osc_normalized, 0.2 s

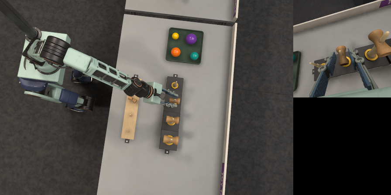R 708 -129 135, 70 0 -71, 0 -100 1, 40. Base. Camera 609 -371 1499, -3 17 -98, 99 13 0

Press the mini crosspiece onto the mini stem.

[-0.022, 0.000, 0.006, 0.000, 0.000, 0.000, 0.42, 0.000, 0.000, 0.000]
